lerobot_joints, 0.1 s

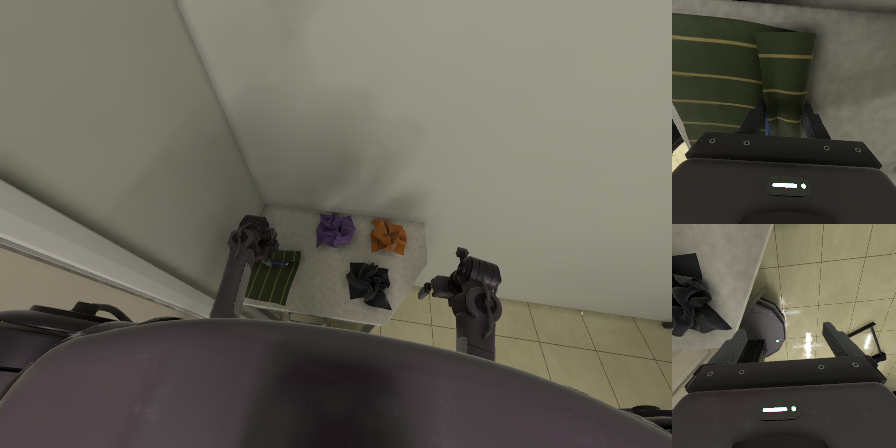R joints -19 -3 10 113 3 -94 -13, 345 -277 905, 0 0 -100, 0 -100 0, 110. L joints 0 2 13 80 -13 -81 89, 438 308 817, 0 0 -100, 100 -2 0, 52. Torso joints 900. Base. Head 9 57. Camera 123 11 1598, 53 8 -84, 15 -99 0
{"right_j1.pos": -19.4, "right_j2.pos": -3.3, "right_j3.pos": 9.6, "right_j4.pos": 113.2, "right_j5.pos": 2.5, "right_j6.pos": -93.6, "right_j7.pos": -12.6, "right_grip.pos": 100, "left_j1.pos": 0.5, "left_j2.pos": 2.4, "left_j3.pos": 13.0, "left_j4.pos": 80.2, "left_j5.pos": -13.3, "left_j6.pos": -81.1, "left_j7.pos": 89.0, "left_grip.pos": 48, "t1.pos": 900.3, "forward.pos": 0.0, "left.pos": 0.0, "turn_left.pos": 0.0, "pan.pos": 8.7, "tilt.pos": 57.2}

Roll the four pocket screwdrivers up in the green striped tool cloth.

{"right_j1.pos": -19.4, "right_j2.pos": -3.3, "right_j3.pos": 9.6, "right_j4.pos": 113.2, "right_j5.pos": 2.5, "right_j6.pos": -93.6, "right_j7.pos": -12.6, "right_grip.pos": 100, "left_j1.pos": 0.7, "left_j2.pos": 2.4, "left_j3.pos": 12.8, "left_j4.pos": 79.9, "left_j5.pos": -13.2, "left_j6.pos": -81.0, "left_j7.pos": 89.0, "left_grip.pos": 47, "t1.pos": 900.3, "forward.pos": 0.0, "left.pos": 0.0, "turn_left.pos": 0.0, "pan.pos": 8.8, "tilt.pos": 57.2}
